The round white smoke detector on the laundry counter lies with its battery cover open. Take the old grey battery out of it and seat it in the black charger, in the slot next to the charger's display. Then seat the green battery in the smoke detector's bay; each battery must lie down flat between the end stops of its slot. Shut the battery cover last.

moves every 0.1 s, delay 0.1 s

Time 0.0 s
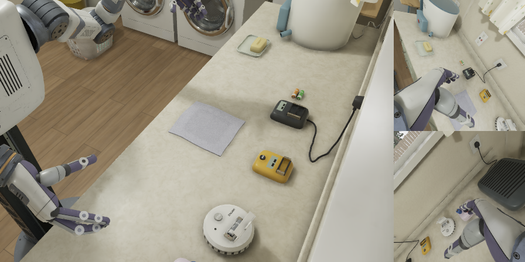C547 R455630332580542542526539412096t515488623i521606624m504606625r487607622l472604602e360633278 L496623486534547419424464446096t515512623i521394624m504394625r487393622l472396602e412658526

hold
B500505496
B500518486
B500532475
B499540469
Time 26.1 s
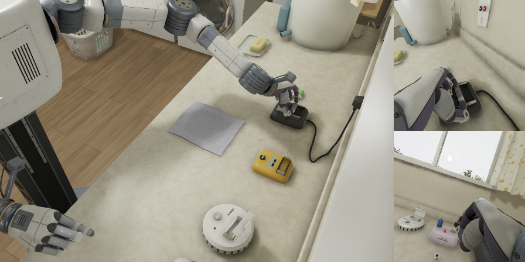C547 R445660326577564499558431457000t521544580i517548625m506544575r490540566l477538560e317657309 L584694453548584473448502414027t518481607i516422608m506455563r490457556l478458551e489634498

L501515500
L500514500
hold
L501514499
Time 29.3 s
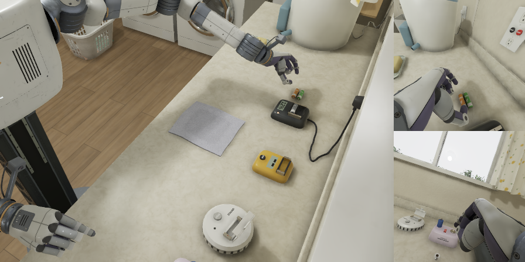C547 R446660326576565499558431457000t521544580i517548625m506544575r490540566l477538560e317657309 L589686485558572462447498415036t515488613i515418614m506456574r490460566l479461559e478626519

L500500500
hold
L502501500501500501500
L504503498502500503500e506499493
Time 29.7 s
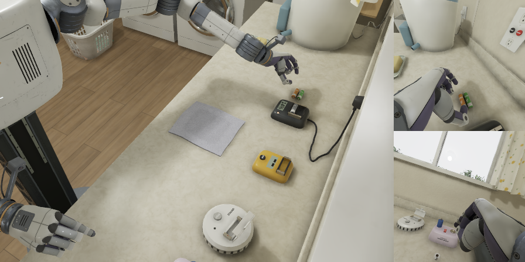C547 R446660326576565499558431457000t521544580i517548625m506544575r490540566l477538560e317657309 L589686486558572462447498415036t515488613i515418614m506456574r490460566l478461559e478626518

L507508495504500507500
L511512492506499510500
L514516491508499513500
L516517490510499514500
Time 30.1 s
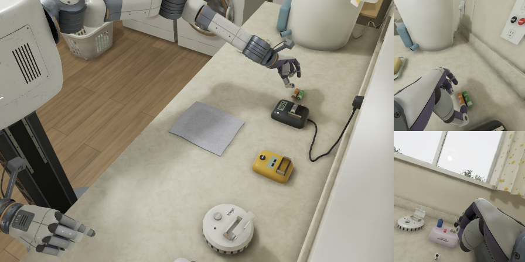C547 R446660326576565499558431457000t521544580i517548625m506544575r490540566l477538560e317657309 L594692483546583470448498414036t515488613i515418614m506456574r490460566l478461559e484628510

L515517490509500513500
L511516492507500510500
L507514495504499506500
L504513498
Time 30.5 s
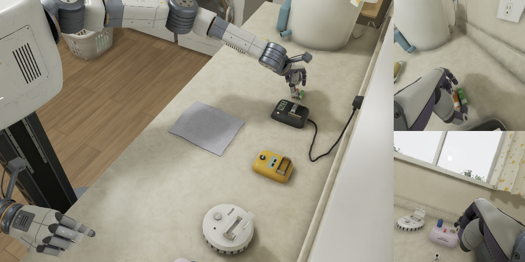C547 R446660326576565499558431457000t521544580i517548625m506544575r490540566l477538560e317657309 L597698480536591477449499414036t515488613i515418614m506456574r490460566l478461559e490632495

L503511499
L501508500500500500500
L501505500
hold
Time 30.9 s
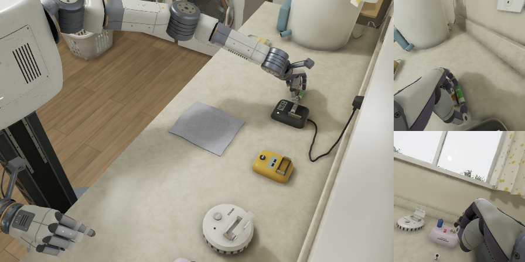C547 R446660326576565499558431457000t521544580i517548625m506544575r490540566l477538560e317657309 L598701480536591477449499414036t515488613i515418614m506456574r490460566l478461559e491634492

hold
hold
Lt501495494i501504494
hold
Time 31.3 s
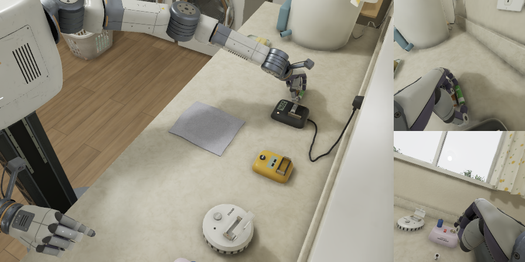C547 R446660326576565499558431457000t521544580i517548625m506544575r490540566l477538560e317657309 L598701480536591477449499414034t515487611i515419612m506456574r490460566l478461559e491634491

Li501504495
Lt500496498i500504498
Lt501495500i501505500
Lt500496500i500502500
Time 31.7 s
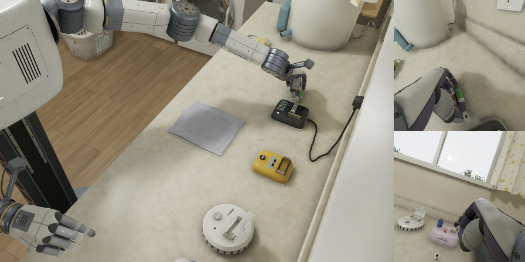C547 R446660326576565499558431457000t521544580i517548625m506544575r490540566l477538560e317657309 L598701480536591477449499414028t516483607i516424608m506456574r490460566l478461559e491634491

Lt500496499i500504499m500500499r500500499
Lt500491498i501509497m500500497r500500497l501500498
Lt501487496i502513495
Lm500500497r500500497l501499497
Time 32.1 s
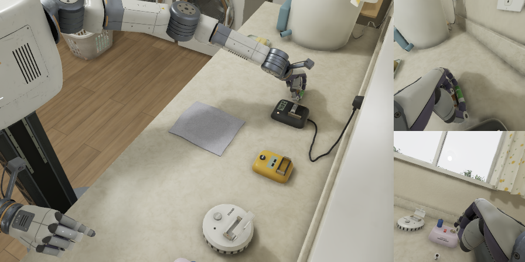C547 R446660326576565499558431457000t521544580i517548625m506544575r490540566l477538560e317657309 L598701480536591477449499414028t516482607i516423608m506456572r490460564l479461558e491634491

Lm500500497r500500497
Lm500500497r500500497l501500498
Lm500500497r500500497l500500498
hold
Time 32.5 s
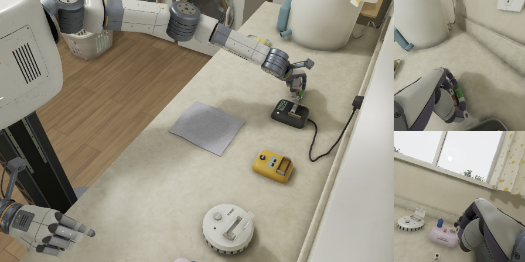C547 R446660326576565499558431457000t521544580i517548625m506544575r490540566l477538560e317657309 L598701480536591478449499414027t517482607i516423608m506456568r490460560l479461555e491634491

Lt499487496m500500497r500499497l500500498
L500499500
L499497500m500500497r500499498l500499498
L499493500
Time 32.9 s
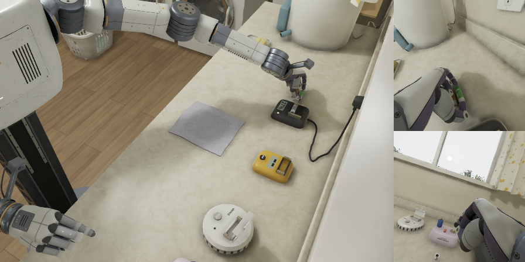C547 R446660326576565499558431457000t521544580i517548625m506544575r490540566l477538560e317657309 L598701480536591478449499414027t517482608i516423608m506456565r490459558l479460553e491634492

L497486501
L495480500m500499498r499499499l500499499
L490476494499501499500
L486476484498502498500
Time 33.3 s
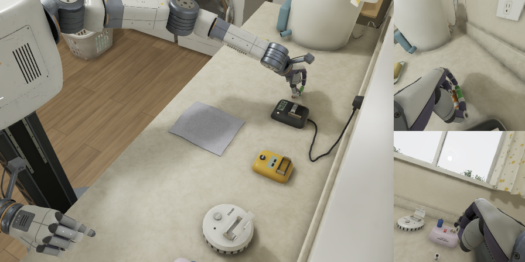C547 R446660326576565499558431457000t521544580i517548625m506544575r490540566l477538560e317657309 L596694479536590477449499414028t517482608i516423608m506455563r490458557l478459552e489631498

L480477472498502497500r500499499e493486521
L475477462497502496500
L473478457496503496500
L473478456496503496500
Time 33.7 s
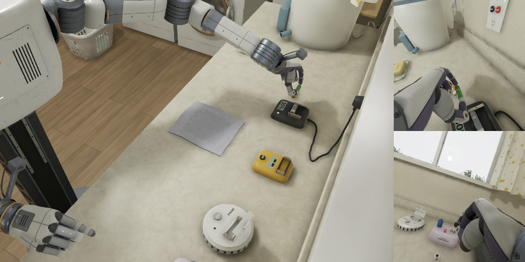C547 R446660326576565499558431457000t521544580i517548625m506544575r490540566l477538560e317657309 L587684466540587472446498416028t517482608i516423608m506455562r490457556l478459551e487626505

L473478456496503495500
L473478456496503495500
L473478457496503495500e501495500
L472479456496503496500
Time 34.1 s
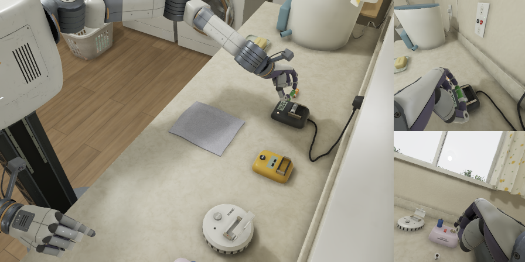C547 R446660326576565499558431457000t521544580i517548625m506544575r490540566l477538560e317657309 L576675449545583466443498418028t517482608i516423608m506455562r490457556l478459551e486625507

L472482455496503496500
L471486455497503496500
L471493454498502497500
L470497453498502498500e509506479
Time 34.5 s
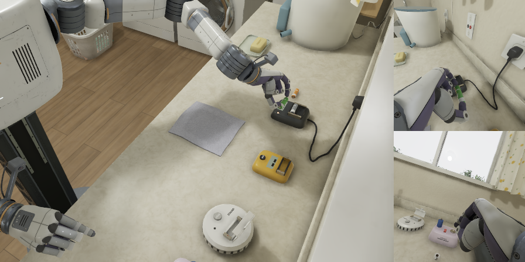C547 R446660326576565499558431457000t521544580i517548625m506544575r490540566l477538560e317657309 L564669430548579461440498420028t517482608i516423608m506455562r490457556l478459551e488626502

L469500453498501498500e510505475
L468500453498501498500e510506472
L468500453498501498500e509508471
L469500453498502498500e508511468
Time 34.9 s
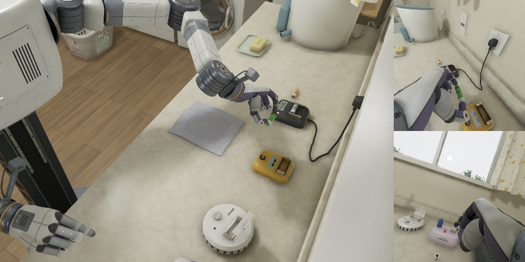C547 R446660326576565499558431457000t521544580i517548625m506544575r490540566l477538560e317657309 L550669409550576458438497421028t517482608i516423608m506455562r490457556l478459551e492629492

L469500453498502498500e507511464
L469501453498501497500e506510463
L468501453498501497500e505508459
L469500453498502498500e503508458
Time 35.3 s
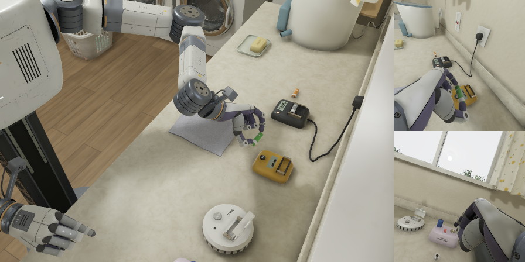C547 R446660326576565499558431457000t521544580i517548625m506544575r490540566l477538560e317657309 L539669393552573455437497423028t517482608i516423608m506455562r490457556l478459551e495633477

L468499452498502498500e501508456
L469500453499502498500e499507456
L469501453498501498500e496508453
L469500454498501498500e493507453
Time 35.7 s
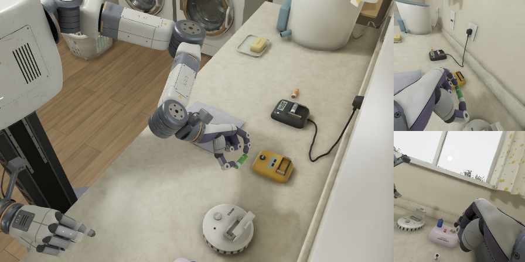C547 R446660326576565499558431457000t521544580i517548625m506544575r490540566l477538560e317657309 L526669374553570452435497424028t517482608i516423608m506455562r490457556l478459551e494636458

L469500455498501497500e491506454
L471500458
L478500468499501498500
L486499478499501499500
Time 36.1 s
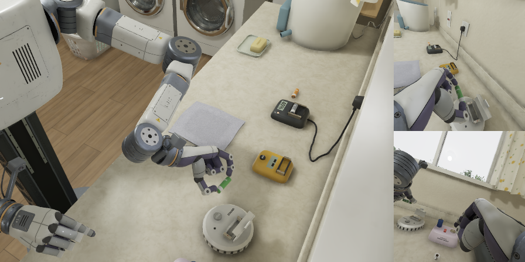C547 R446660326576565499558431457000t521544580i517548625m506544575r490540566l477538560e317657309 L515669358554568450434498425028t517482608i516423608m506455562r490457556l478459551e490638442

L494500490t498487496i502514496
hold
hold
hold
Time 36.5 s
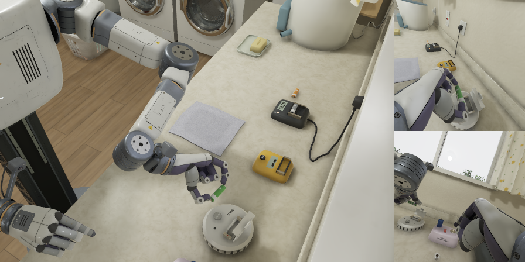C547 R446660326576565499558431457000t521544580i517548625m506544575r490540566l477538560e317657309 L513669355554567450434498425028t514482607i516423608m506455562r490457556l478459551e489639439

hold
L502503498502500501500t502482494i504520492m500500501
L505507496504500502500t502478492i504523490
L509514492508499503500t503478491i504524489
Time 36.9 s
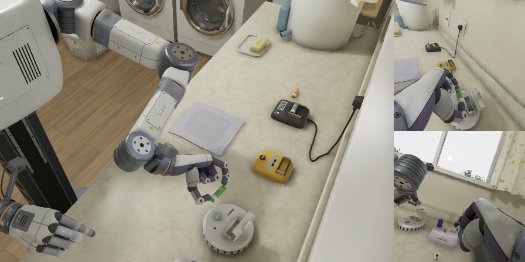C547 R446660326576565499558431457000t521544580i517548625m506544575r490540566l477538560e317657309 L514670355553569451434499425027t515482608i517423608m506455563r490457556l478459551e488639438

L513520488511498504500
L516524486513497505500t502477490e489497473
L517525485514497506500
L517524486513498506500
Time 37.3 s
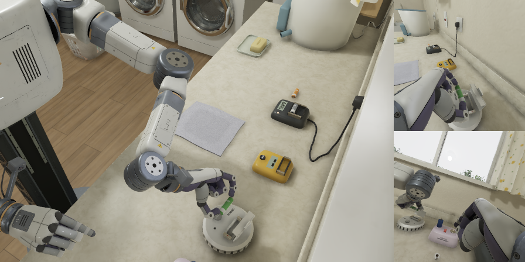C547 R446660326576565499558431457000t521544580i517548625m506544575r490540566l477538560e317657309 L520679350550579466436507423027t517481608i516423608m506455563r490457556l478459551e484638428

L514523487511498505500
L511519491508499503500
L507515495
L504510498
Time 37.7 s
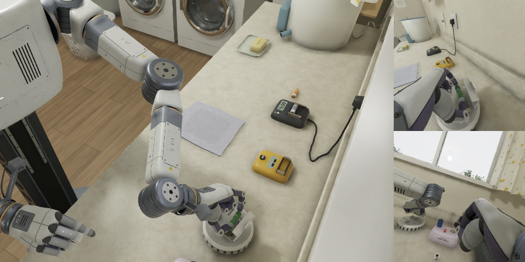C547 R446660326576565499558431457000t521544580i517548625m506544575r490540566l477538560e317657309 L524688346547585477437513423027t517481608i516423608m506455563r490457556l478459551e478639419

L502506498500500500500
hold
L500501500
hold
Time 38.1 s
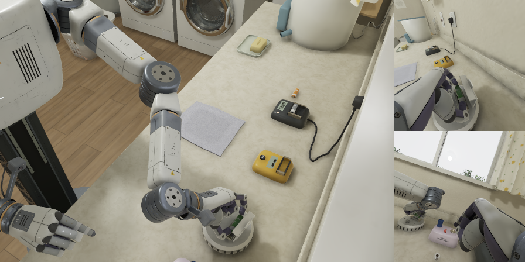C547 R446660326576565499558431457000t521544580i517548625m506544575r490540566l477538560e317657309 L525689346546585477437513424027t517481608i516423608m506455563r490457556l478459551e477640418

hold
hold
hold
L499503500502502500500
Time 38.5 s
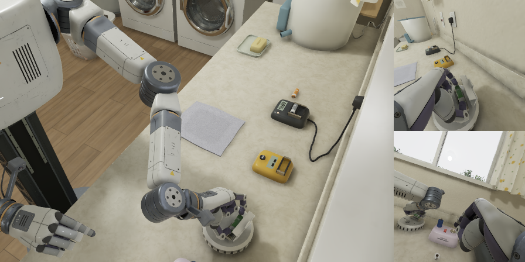C547 R446660326576565499558431457000t521544580i517548625m506544575r490540566l477538560e317657309 L525689346546585477437514424027t517481608i516423608m506455563r490457556l478459551e477640418

L499506500503504499500
L498506499
L498504498501502500500
L498502497
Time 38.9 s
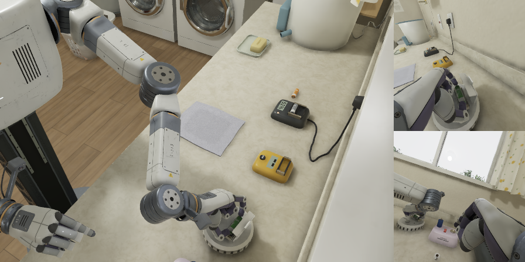C547 R446660326576565499558431457000t521544580i517548625m506544575r490540566l477538560e317657309 L524691346546586477434516426027t517481608i516423608m506455563r490457556l478459551e477641418

L498501498
L499500499499500501500
L499501500497500502500
L501503501493500505500
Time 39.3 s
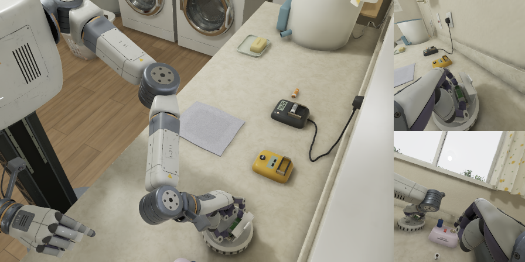C547 R446660326576565499558431457000t521544580i517548625m506544575r490540566l477538560e317657309 L524692345545586476434514426027t517481608i516423608m506455563r490457556l478459551e477641419

L501506502491500507500
L502509502492500507500
L501513501495500505500t499478490i504524490m500500499e503503507
L501515500
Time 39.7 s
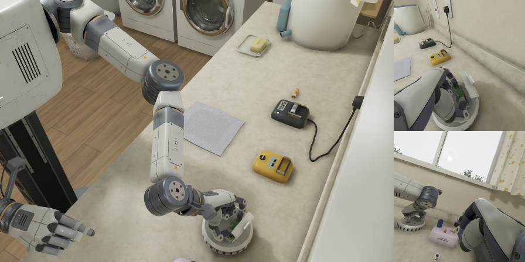C547 R445660327576564499558431457000t521544580i517548625m506544575r490540566l477538560e317657309 L524693345538586467433501426027t518481608i516423608m506455563r490457556l478459551e479642423

L501516500
L501515500
R502501499500500500500 L501517500t501478491
hold
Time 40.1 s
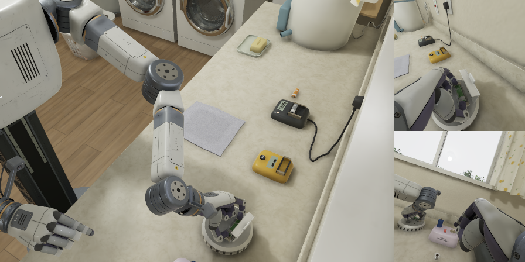C547 R445660327577564499558431457000t521544580i517548625m506544575r490540566l477538560e317657309 L523694345539586466433501426027t518481607i517422608m506455562r490457556l478459551e479642423

hold
L502516500
hold
hold
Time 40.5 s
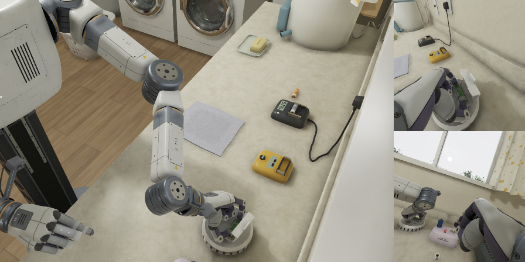C547 R445660327577564499557430457000t521544580i517548625m506544575r490540566l477538560e317657309 L523694345538586466433501426027t519481607i517422607m506455562r490457556l478459551e479642423

L502507500t499488497i501513497
L502499500t499500500i500501500
L502498499t499502501i499498502
Lt500504502i500495505
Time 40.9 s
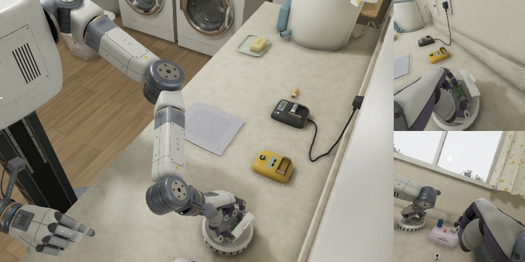C547 R446661326576564499558431457000t521544580i517548625m506544575r490540566l477538560e317657309 L524694345537587467433501426028t518482608i517423608m506455562r490457556l478459551e480642423

Lt498507506i499493507m500501503r500501502l500501502
L500500501t498506505i499493507m500501507r500503503l500501504
Li498494505m500502507r500502506l500501503
L502503501t498501500i498494504m500501507r500501504l501501505
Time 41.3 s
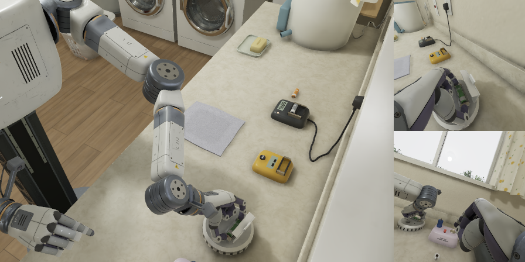C547 R445660326577564499558431457000t521544580i517548625m506544575r490540566l477538560e317657309 L523692345538586467433501426036t516489613i516419615m506457568r490460559l478460554e480642423

L502501501m500500505r500500503
L501497502i498493502m500499504r500500502l501501504
L499491504499500500500r500500502l500500502
L496484505497500499500i500500498r500500502
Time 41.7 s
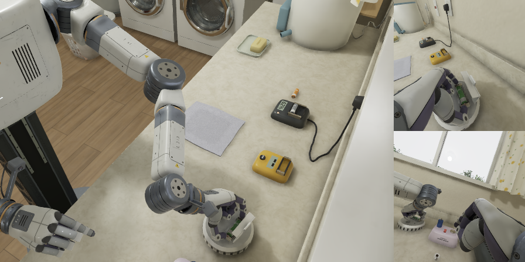C547 R446660326576564499558431457000t521544580i517548625m506544575r490540566l477538560e317657309 L523691346538587467433501426039t515489613i514413617m506457574r490460563l479461559e481641424

L492480509495500497500i501504497r500500502l500500501e512494517
L488480512493500495500i501504497r500500502
L488484512493499495500
L491489509494499496500i500501499
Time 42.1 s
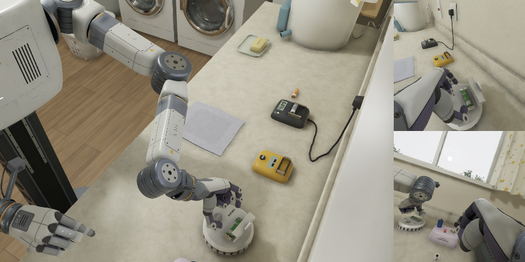C547 R446660326577564499558431457000t521544580i517548625m506544575r490540566l477538560e317657309 L520683350542581460433498425037t515489613i515417614m506456574r490460566l478461560e485640431

L496495505496500497500
hold
L499500500
hold
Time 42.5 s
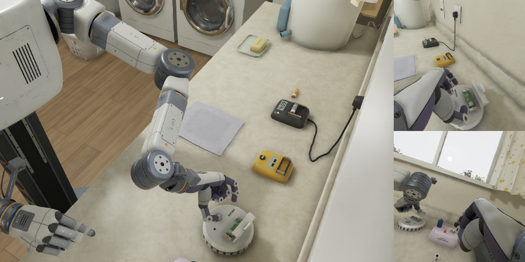C547 R446660326577564499558431457000t521544580i517548625m506544575r490540566l477538560e317657309 L519682351545579457433497425037t515489613i515418614m506456574r490460566l478461560e486640434

hold
Lt504498501i500497501m500500501
Lt528484503i501482503m499501515r500501504l501500501
Lt549463495i503461498m498471546r498491534l500500516
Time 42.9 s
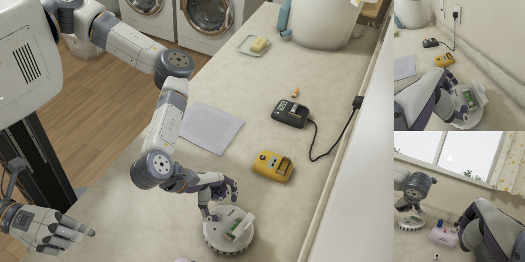C547 R446660326577564499558431457000t521544580i517548625m506544575r490540566l477538560e317657309 L518681351545579457433497426036t523486615i515412615m506457578r490460567l479461560e486640434

Lt551444480i506453489m498419544r494450554l492478540
Lt526434465i508463485m499398513r492406532l482436536
Lt494440463i509478486m500424485r494406496l478420508
Lt486463476i506490491r498443477l486442487
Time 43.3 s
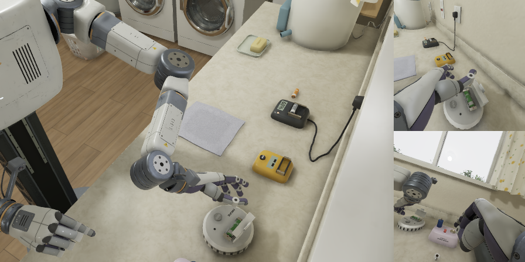C547 R446660326577564499558431457000t521544580i517548625m506544575r490540566l477538560e317657309 L518681351545579457433497426038t573414583i524361602m504360613r482375613l462404603e486640434

Lt489486491i502500499m500493495r500485489l496478486
Lt496506506i494521518m500521513r501504504l500497497
Lt492523514i491552527m500569515r502544520l503521512
Lt481535513i492578520m501596482r506586502l511558511
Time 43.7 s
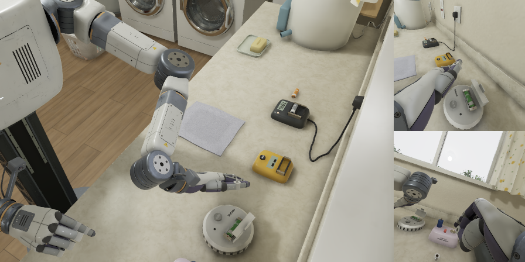C547 R446660326577564499558431457000t521544580i517548625m506544575r490540566l477538560e317657309 L518681351545579457433497426000t556413585i518394624m504401625r484386617l460394598e486640434

Lt469543502i498570507m502576454r507588464l518575480
Lt471535494i501541497m502534455r505554450l515555462
Ll510521465
Lt491509498i500506498m500501493
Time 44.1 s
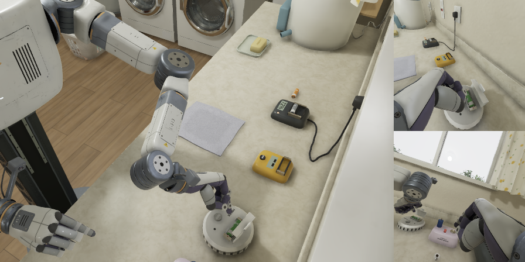C547 R446660326577564499558431457000t521544580i517548625m506544575r490540566l477538560e317657309 L518681351545579457433497426000t527453585i517450625m506456577r490460572l477462567e486640434

Lt496501497i500501500r500500494l501501494
L502497498501500501500t499501498l500500496
L506492495502501503500t499501498i499500500
L510487490502502503500i500501500l500499498
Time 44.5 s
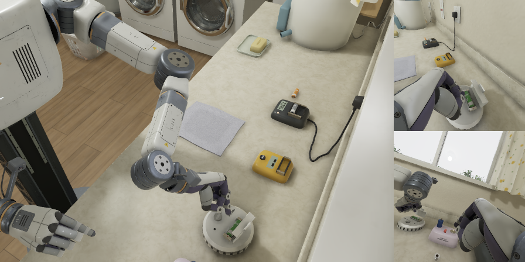C547 R446660326576564499558431457000t521544580i517548625m506544575r490540566l477538560e317657309 L519680350543580458433497426000t523456582i517451625m506457575r490460566l478462561e486639433

L514486487t498500498
L518486484
L520490483
L520497483e493491481
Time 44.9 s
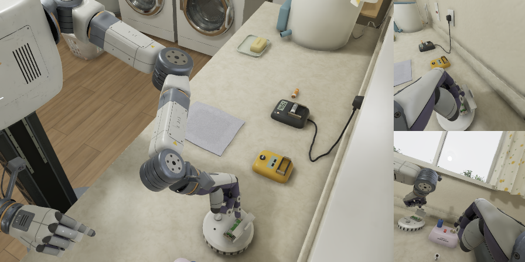C547 R446660326576564499558431457000t521544580i517548625m506544575r490540566l477538560e317657309 L526675344541581459432497427000t521456580i517452624m506457575r490460566l478461560e485635427

L519504483e491494481
L515510487e491499483
L509515492e492504489
L501514500e498505498
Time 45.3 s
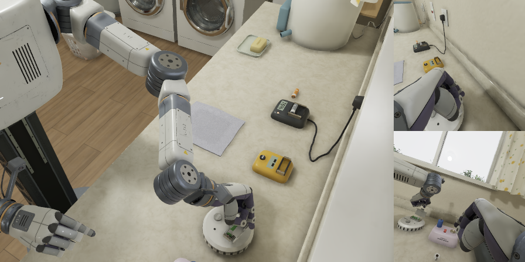C547 R446660326576564499558431457000t521544580i517548625m506544575r490540566l477538560e317657309 L532678339541581459432497427000t521456580i517452624m506457575r490460566l478461560e481634421

L492508507
L487502512
L485499513
L486501512
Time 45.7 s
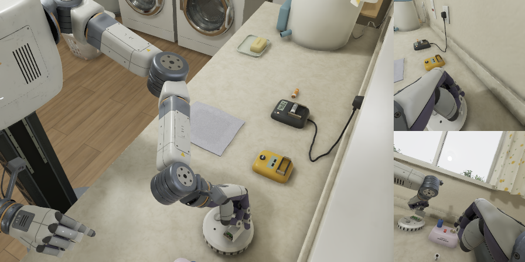C547 R446660326577564499558431457000t521544580i517548625m506544575r490540566l477538560e317657309 L527680343541581458432497427000t521456580i517452624m506457575r490460566l478461560e483637425

L487504512
L488508511
L489509510
L491511508
